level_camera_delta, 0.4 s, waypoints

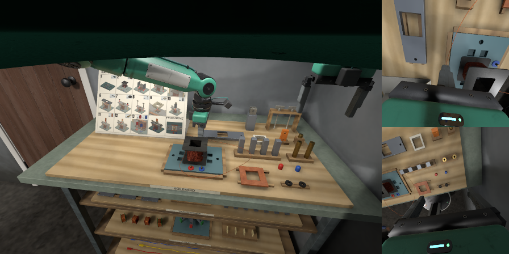R 356 194 422, 0 100 0, 98 0 -21, 110. L 39 381 575, -1 100 0, -22 0 -98, 0. Base. Camera 448, 0 50 86, 100 0 0

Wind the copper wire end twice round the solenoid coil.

R500500500 L391504498501450499500 B500500500
